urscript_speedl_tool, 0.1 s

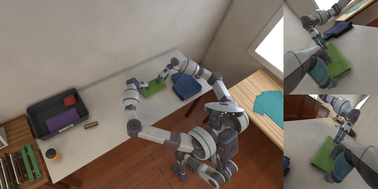R 337 1505 1157, -9 99 -7, -82 -12 -56, 66, tips 21 15 153, 30 101 154, 6 101 154. L 148 1504 1022, 9 99 6, -82 11 -56, 66, tips 22 -15 153, 30 -102 154, 6 -101 154. Base. Camera 1546, 7 84 54, 100 -8 0

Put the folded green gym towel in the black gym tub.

speedl(in_tool([0.001, 0.005, 0.053, 0.00, 0.00, 0.00]), a=5) # right
rq_move(114) # right
set_thumb([0.000, 0.000, 0.000]) # right
set_index([0.000, 0.000, 0.000]) # right
set_middle([0.000, 0.000, 0.000]) # right
speedl(in_tool([0.001, 0.006, 0.052, 0.00, 0.00, 0.00]), a=5) # left
rq_move(114) # left
set_thumb([0.000, 0.000, 0.000]) # left
set_index([0.000, 0.000, 0.000]) # left
set_middle([0.000, 0.000, 0.000]) # left
set_base([0.000, 0.000, 0.00])
